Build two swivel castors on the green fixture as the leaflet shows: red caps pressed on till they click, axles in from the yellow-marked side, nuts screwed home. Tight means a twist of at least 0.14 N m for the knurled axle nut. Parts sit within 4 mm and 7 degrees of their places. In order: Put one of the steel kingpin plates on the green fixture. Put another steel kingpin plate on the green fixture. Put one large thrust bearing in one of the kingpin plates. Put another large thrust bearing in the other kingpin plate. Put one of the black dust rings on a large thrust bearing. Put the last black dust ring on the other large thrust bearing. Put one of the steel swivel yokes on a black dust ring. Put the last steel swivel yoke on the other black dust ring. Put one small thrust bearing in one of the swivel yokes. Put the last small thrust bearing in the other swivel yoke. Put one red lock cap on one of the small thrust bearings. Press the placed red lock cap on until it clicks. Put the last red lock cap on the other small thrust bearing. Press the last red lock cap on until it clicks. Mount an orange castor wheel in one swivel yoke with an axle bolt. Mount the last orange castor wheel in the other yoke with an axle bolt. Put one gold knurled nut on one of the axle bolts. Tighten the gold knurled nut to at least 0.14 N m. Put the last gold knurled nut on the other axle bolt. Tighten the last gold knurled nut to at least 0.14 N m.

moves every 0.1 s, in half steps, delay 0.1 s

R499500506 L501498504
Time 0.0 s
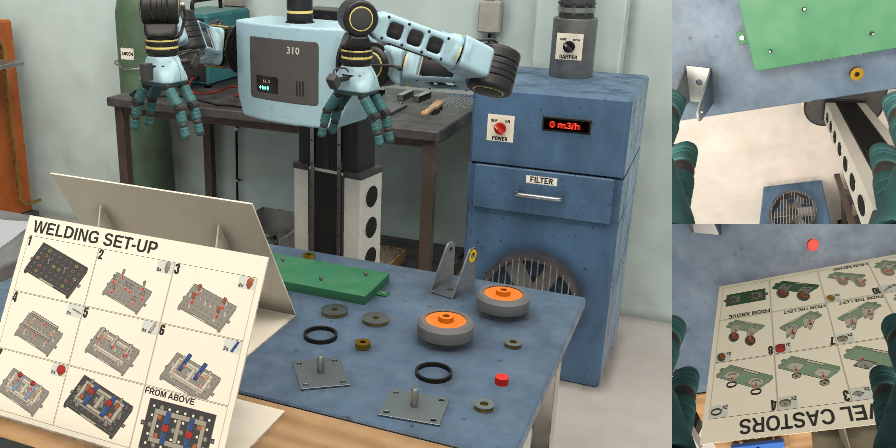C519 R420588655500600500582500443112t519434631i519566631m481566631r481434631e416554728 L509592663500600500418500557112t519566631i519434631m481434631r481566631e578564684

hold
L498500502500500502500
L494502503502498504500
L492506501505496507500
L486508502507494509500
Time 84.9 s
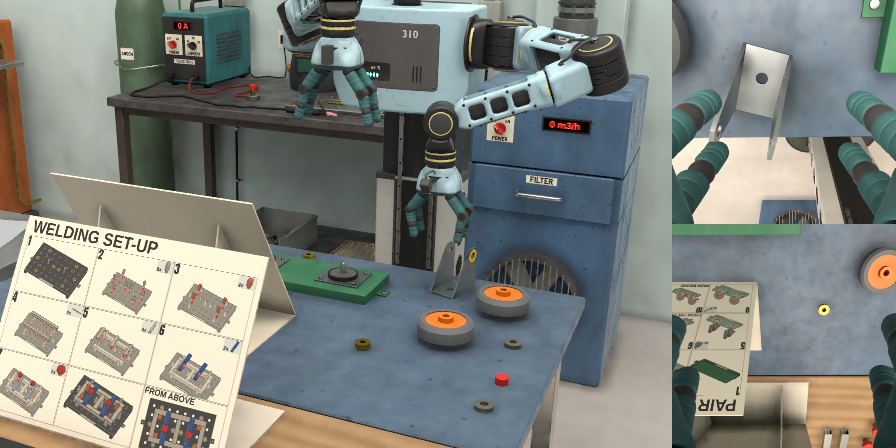C519 R500575625500600501591500459112t519434631i519566631m481566631r481434631e484542697 L553639656501600499413502549073t519545631i519455631m481455631r481545631e621557654

L541512503502534502500
L521506503
hold
hold
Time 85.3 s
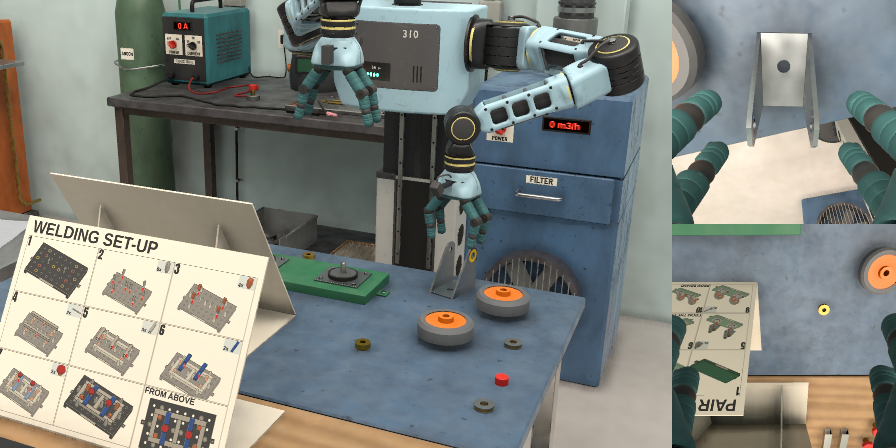C519 R500575625500600501591500459112t519434631i519566631m481566631r481434631e484542697 L560641656500600500424500565073t519545631i519455631m481455631r481545631e630557659

hold
L502508504
L505520507
L505536509
L505548511
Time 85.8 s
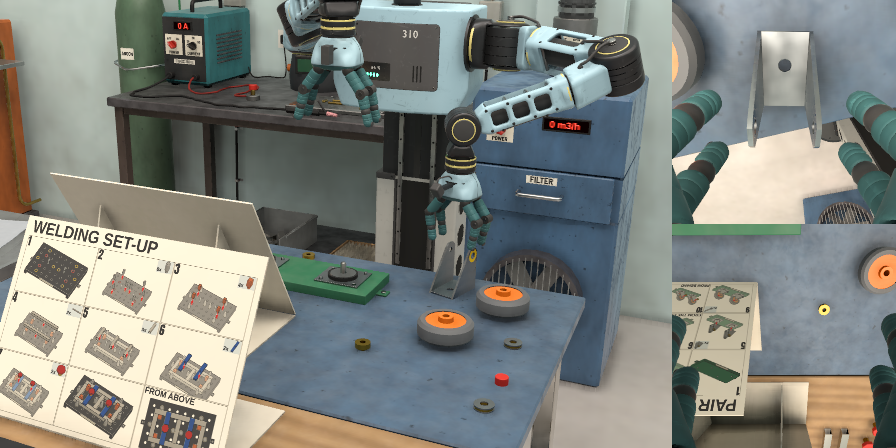C519 R500575625500600501591500459112t519434631i519566631m481566631r481434631e484542697 L560643656500600500424500565073t519545631i519455631m481455631r481545631e630558659

L505554507498502500500
L503554506
L502552504
L501548504t500494500i500506500m500506500r500494500e483514490
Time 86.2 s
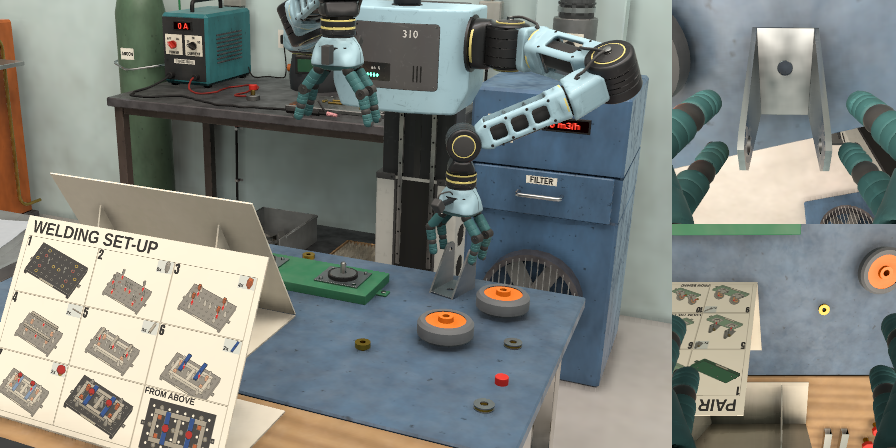C519 R500575625500600501591500459112t519434631i519566631m481566631r481434631e484542697 L561651657500600499424501565073t519545631i519455631m481455631r481545631e629561658

L501538504t500488500i500512500m500512500r500488500e481510490
L499528504i500512500m500512500r500488500
L500516502t500488500i500512500m500512500r500488500
Lt500499500i500512500m500512500r500488500
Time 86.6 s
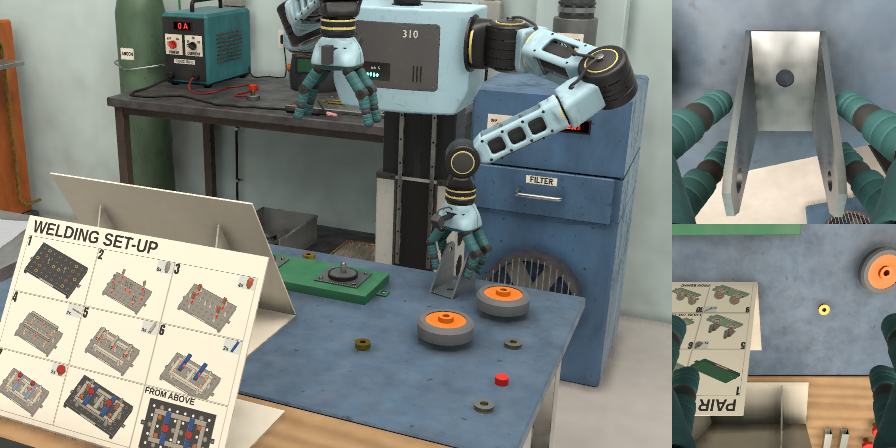C519 R500575625500600501591500459112t519434631i519566631m481566631r481434631e484542697 L561658657500600499425501566059t519537631i519462631m481462631r481538631e626563657

L500502502t500498500i500504500m500504500r500496500
Lt500492498i500512498m500512498r500488498
Lt500485497i500519495m500519495r500479495
Lt500484496i500522494m500522494r500476494
Lm500521495
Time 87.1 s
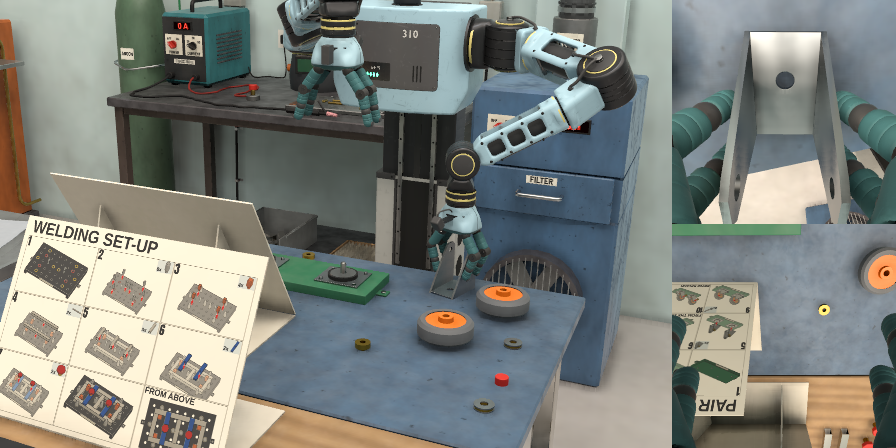C519 R500575625500600501591500459112t519434631i519566631m481566631r481434631e484542697 L561659657500600499424501566051t519534631i519467631m481467631r481534631e626563657

Lt500485497
Lr500478495
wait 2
L500496502
L498490502500498500500
L494478501500494500500
L486468502500486500500
L472460502500470500500
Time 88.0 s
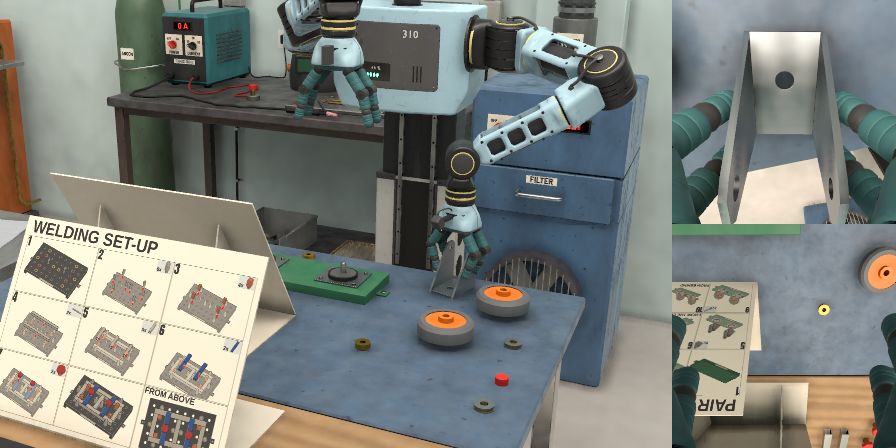C519 R500575625500600501591500459112t519434631i519566631m481566631r481434631e484542697 L561658657500600499423501564050t519533631i519467631m481467631r481533631e626563657

L458458503498454500500
L442462503498436498500
L432468503498422498500
L426472501498414500500
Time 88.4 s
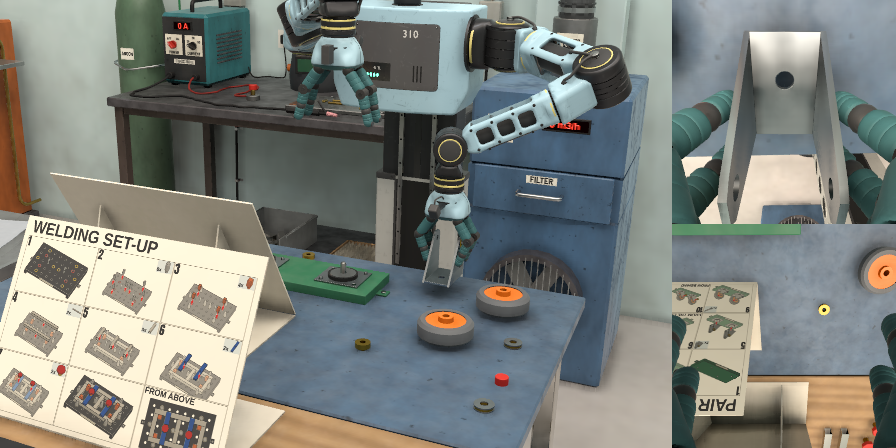C519 R500575625500600501591500459112t519434631i519566631m481566631r481434631e484542697 L555652657501600499411501546050t519533631i519467631m481467631r481533631e623562655

L421474500496410501500e432508474
L422474502494410501500e429506477
L422476504494410501500e427506479
L422476504494408503500e432510484
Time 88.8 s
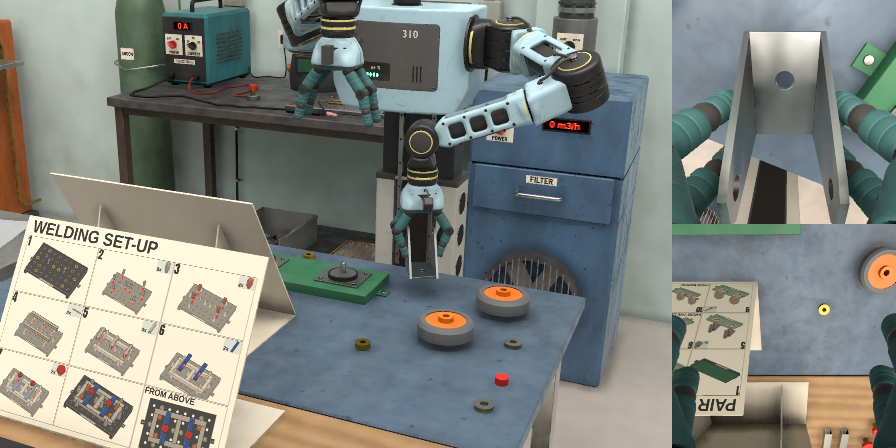C519 R500575625500600501591500459112t519434631i519566631m481566631r481434631e484541697 L541648656502600498401502490050t519533631i519467631m481467631r481533631e612564650

L422474502492408503500e428508487
L422474502495408505500
L422474504495410505500
L422476506495410505500
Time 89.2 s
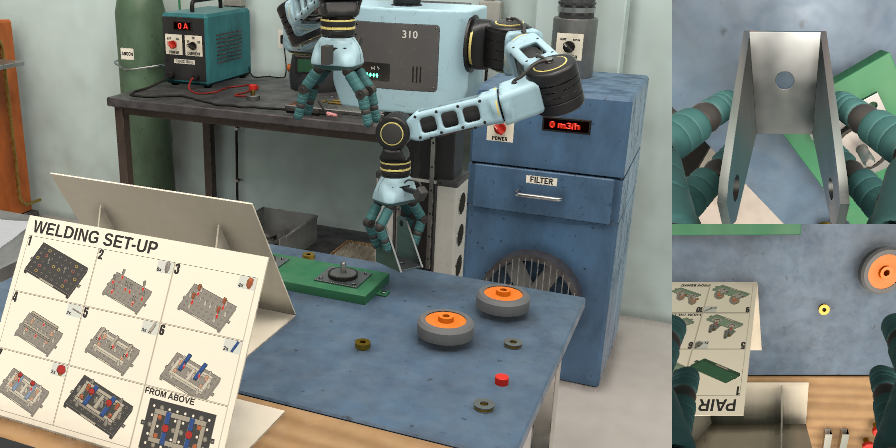C519 R500575625500600501591500459112t519434631i519566631m481566631r481434631e484541697 L528644656503600496419500441050t519533631i519467631m481467631r481533631e600565648

L422478506497410504500
L420480506499408504500
L420482504501408506500
L422486506503410506500
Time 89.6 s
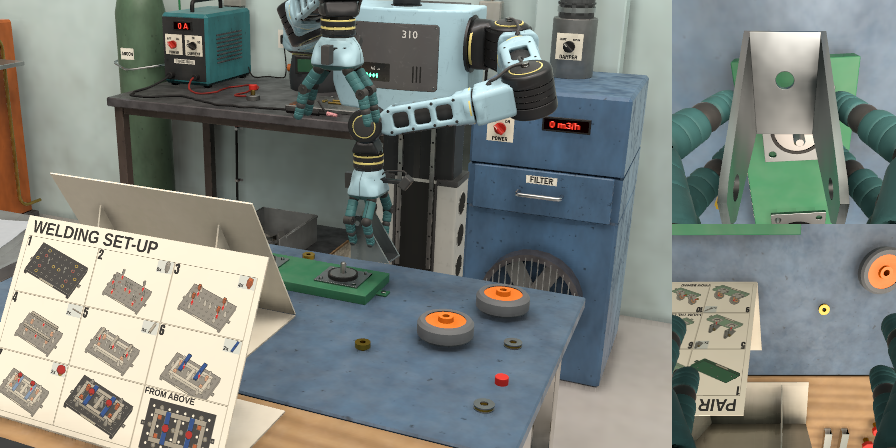C519 R500575625500600501591500459112t519434631i519566631m481566631r481434631e485541697 L515641656503600496460497408050t519533631i519467631m481467631r481533631e588567647

L424490504503416506500
L434498504503426506500
L446506503504440503500
L464512503502460504500
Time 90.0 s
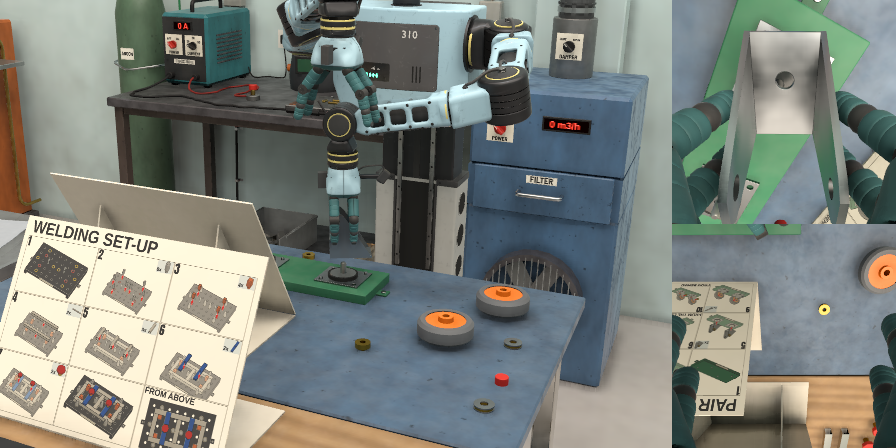C519 R500575625500600501591500459112t519434631i519566631m481566631r481434631e485541697 L504640656502600499502499400050t519533631i519467631m481467631r481533631e578570649

L480512503502476502500
L490508503
hold
hold
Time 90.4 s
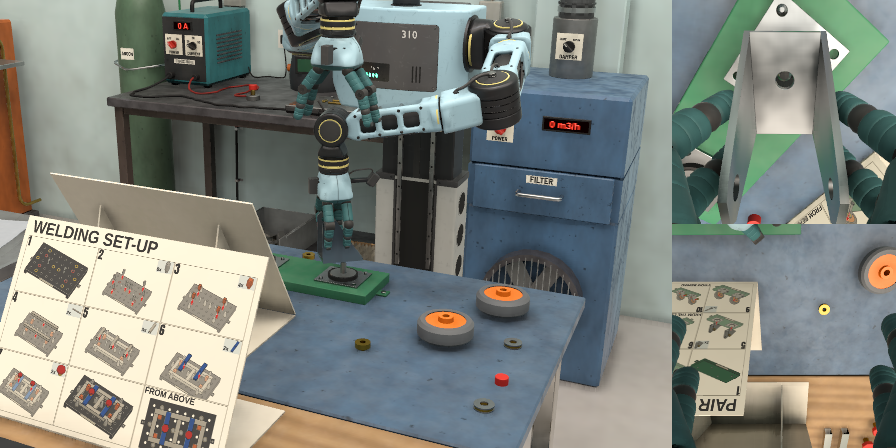C519 R500575625500600501591500459112t519434631i519566631m481566631r481434631e485541697 L499643657501600501521501402050t519533631i519467631m481467631r481533631e574573651

hold
L500502502
L500506502
L502512502
L501516504
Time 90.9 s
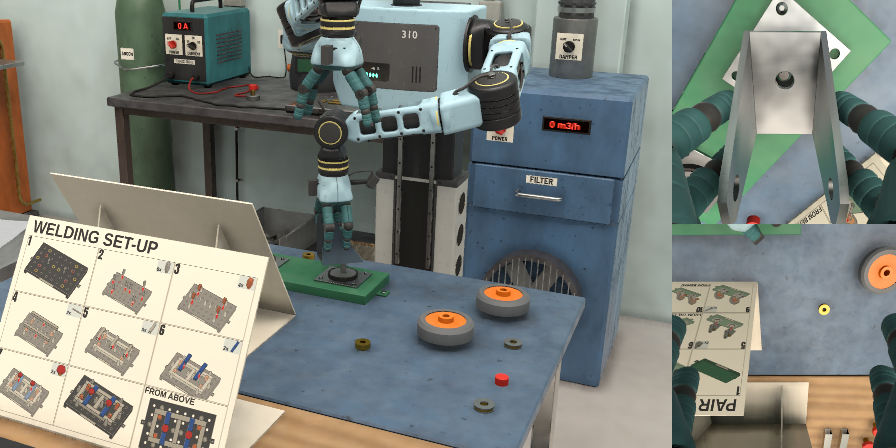C519 R500575625500600501591500459112t519434631i519566631m481566631r481434631e485541697 L499644656501600501521501402050t519533631i519467631m481467631r481533631e573573651

L501520504
L501522504498500500500
L500524502
L500524502
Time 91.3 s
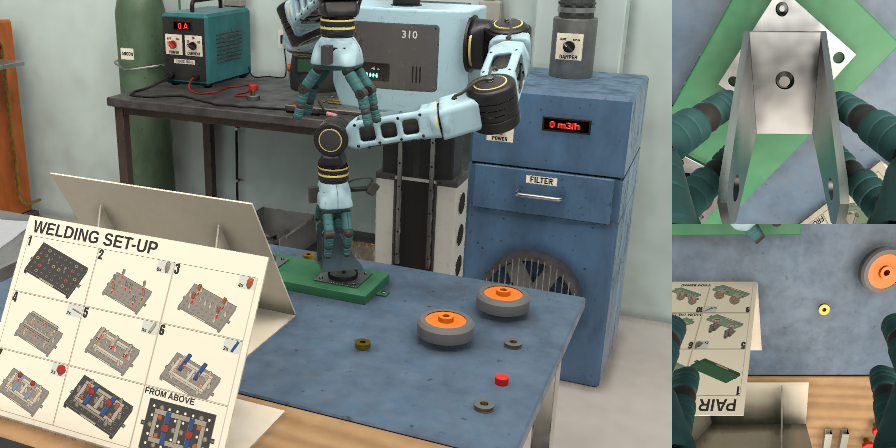C519 R500575625500600501591500459112t519434631i519566631m481566631r481434631e485541697 L499648657501600500521500402050t519533631i519467631m481467631r481533631e573575651

L500520502
L500512502
hold
L500500502
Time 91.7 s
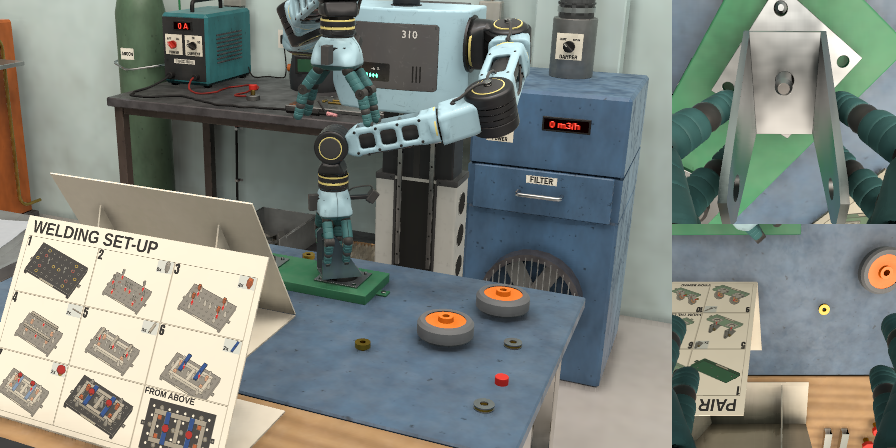C519 R500575625500600501591500459112t519434631i519566631m481566631r481434631e485541697 L499651657500600500521500402050t519533631i519467631m481467631r481533631e573576652

hold
hold
R487510508500502498500t500512500i500488500m500488500r500512500 L500502502t500493499i500511498m500511498r500489498
R469522512501502496500 Lt500500501i500499500m500499500r500500501
R442544521501504492500t500511500i500489500m500489500r500511500e393550501 Lt500502500i500498500m500498500r500502500
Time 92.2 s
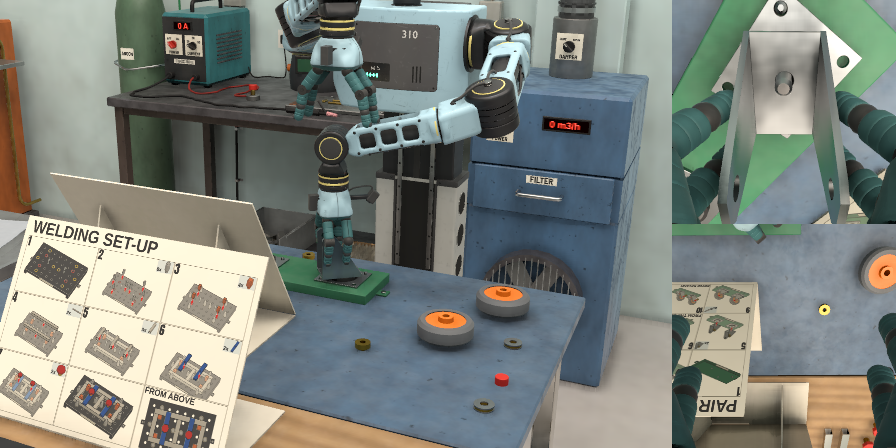C519 R500576625500600500591500458105t519440632i519561632m481561632r481439632e484542697 L499651657500600500521500402051t519533631i519466631m481467631r481534631e573577652

R421562532502506488500t500510499i500490499m500490499r500510499e369564515 L500502502t500504500i500496500m500496500r500504500
R401580545504508485500t500504500i500497500m500497500r500503500e355572530 Lt500510500i500490500m500490500r500510500
R390588556504508483500t500509501i500486501m500486501r500514501e355568547 Lt500511500i500489500m500489500r500511500
R386592569504508485500t500504500i500496500m500496500r500504500e361570564 Lt500507500i500492500m500492500r500508500
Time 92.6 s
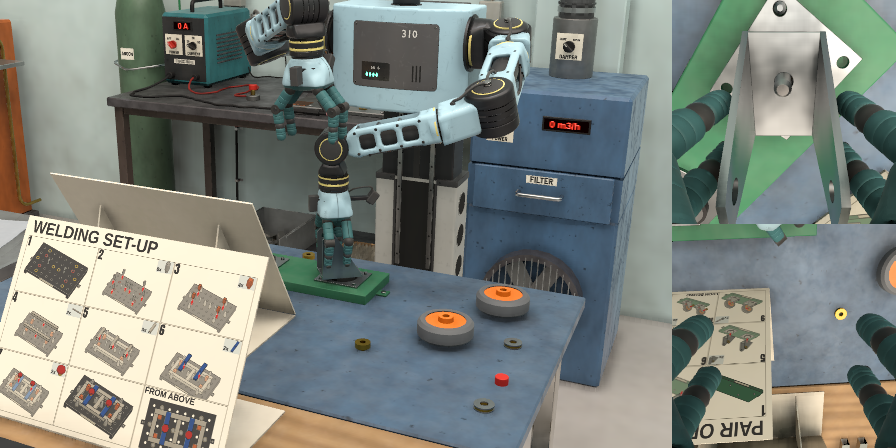C519 R487586629507600501589495455084t519451631i519551631m481551631r481449631e464551698 L499652656500600500521500402064t519540631i519460631m481461631r481540631e573577652

R385590579504510487500e374570574
R388586587505510489500t500503500i500495500m500495500r500505500 Li500499500m500499500r500501500
R388582591503508492500t500517499i500474497m500474497r500526497
R391580596501508496500t500506500i500492500m500492500r500508500 L502494502
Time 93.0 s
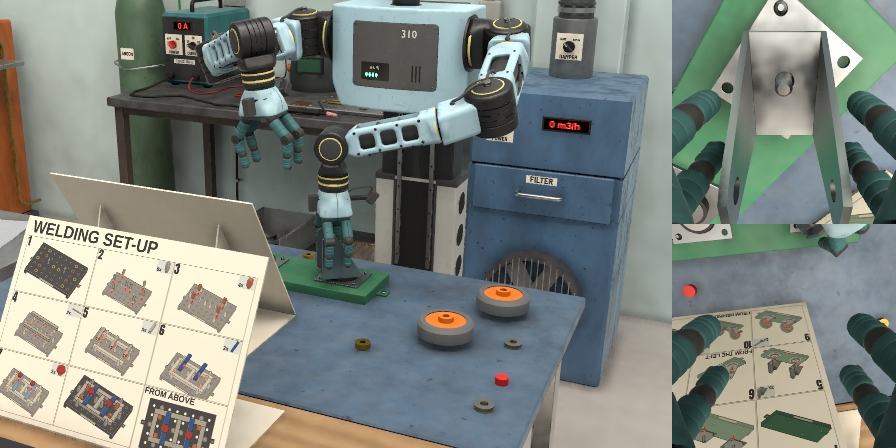C519 R468601641514599502586489450072t519456631i519544632m481544632r481456632e441563710 L499652657500600500521500402074t519545631i519455631m481455631r481545631e573577652

R391578598502508498500t500496499i500505499m500505499r500495499 L502488502
R394574602500508502500t500490500 L502472502
R396572604501508504500 L502456502
R398570606501508506500 L510440501500504500500
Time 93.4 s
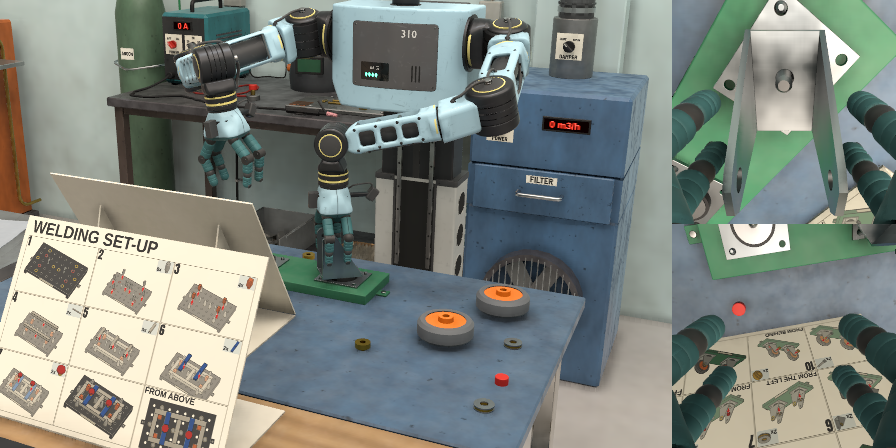C519 R450614657515599500584488447069t519456631i519542631m481542631r481458631e426571728 L499649657500600500521500402074t519545631i519455631m481455631r481545631e573576652

R398570606501510508500 L520430497498512500500t500494500i500506500m500506500r500495500
R401568607501510508500 L543438492496526501500t500488500i500512500m500512500r500489500e540456481
R401566609501510510500 L565450486492542499500t500488500i500512500m500512500e558458481
R403566611502510512500 L590472477490558497500t500488500i500512500m500512500r500489500
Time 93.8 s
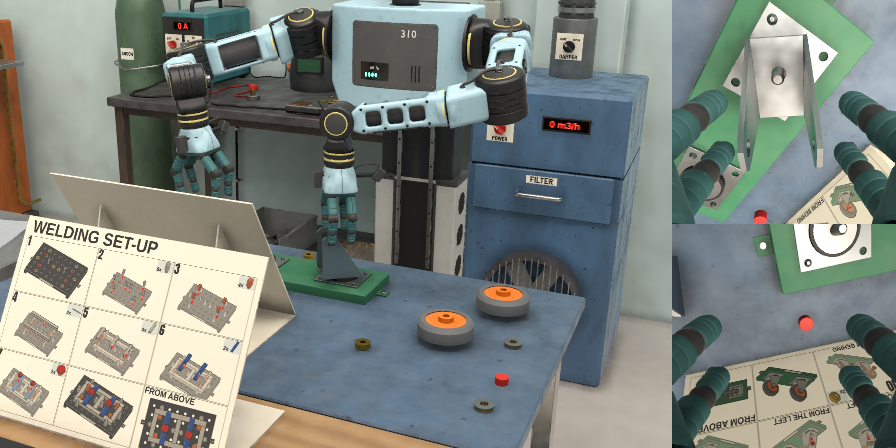C519 R432626675511599499581491442073t519455631i519545631m481545631r481455631e418573749 L503639656500600498512498401060t519537631i519461631m481461631r481540632e577571649

R405564611502510514500 L607492468490572497500t500488500i500512500m500498500r500489500
R412560604502510512500 L613506455489580495500t500488500i500512500r500488500
R423552594502508512500 L614514443491584495500t500489500i500512500r500488500
R439540574501506510500 L610518430495586493500t500495500i500505500r500494500
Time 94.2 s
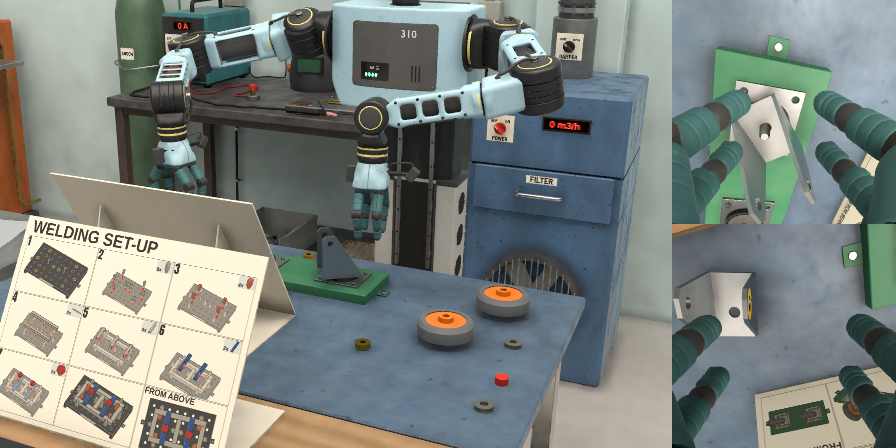C519 R416637692504600499578496438073t519455631i519545631m481545631r481455631e416570767 L519637650499600492472492404033t519523631i519474631m481463631r481528632e592566647

R454528554501506508500 L607522418501586492500t500497500i500505500r500494499
R476516531 L607524408505586491500t500498499i500503499m500505499r500495498
R490506515 L610526399509586493500t500493498i500510497m500513499r500489497
L614524395513586494500t500499500i500502500m500510500r500497500
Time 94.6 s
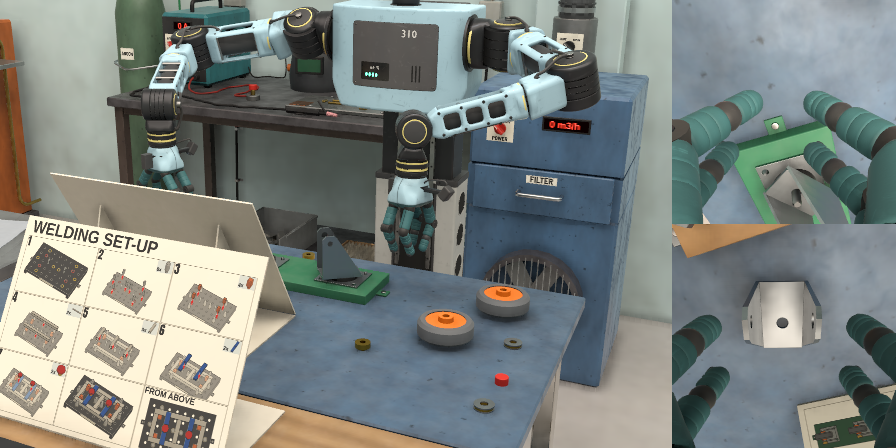C519 R408642701501600500576499435073t519455631i519545631m481545631r481455631e416567775 L537641636499600493430494429022t519518631i519480631m481463631r481520631e609564649

L616524395514584496500t500501501m500512501r500500501
L618524396512584498500m500511500e538496515
L616526399510586501500t500497499i500505499m500506499r500495499
L612530401504588501500t500501500i500499500m500506500r500501500
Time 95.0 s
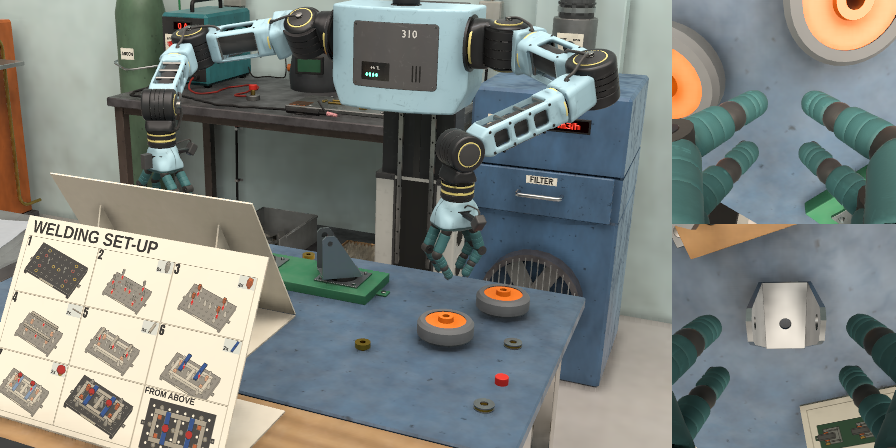C519 R408642701500600500576500435073t519455631i519545631m481545631r481455631e416567775 L556645619499600502405500470019t519518631i519482631m481477631r481518631e619564653

L607534404500586502500
L596538413496580501500
L583538425492572501500
L563534444492558499500
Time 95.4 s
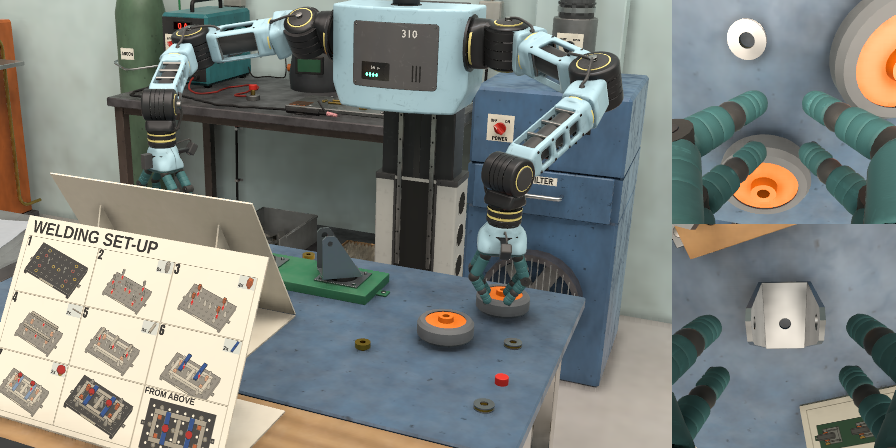C519 R408642701500600500576500435073t519455631i519545631m481545631r481455631e416567775 L573651603499600504402499517020t519518631i519482631m481481631r481518631e621565654

L545526460492544499500
L528516478
R500500502 L513506490496514501500
hold
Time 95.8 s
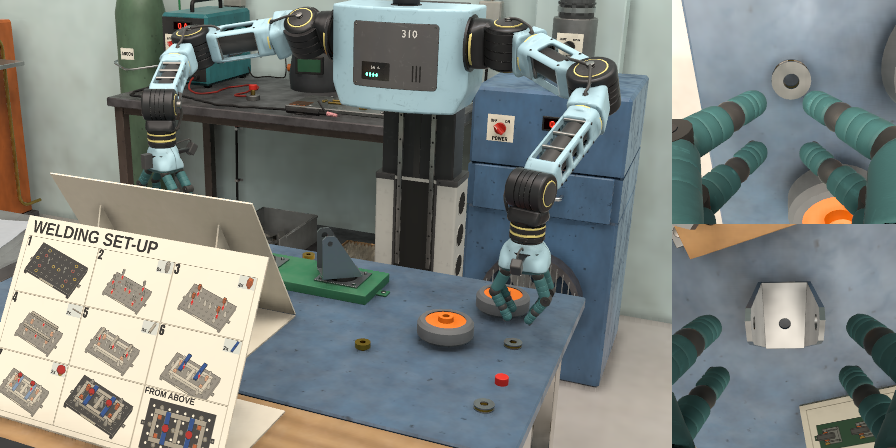C519 R408642701500600500576500435073t519455631i519545631m481545631r481455631e416567775 L581655596500600500408500540021t519519631i519482631m481481631r481518631e620568654

hold
L500500502500500500500
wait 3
L501498504
hold
R502498504
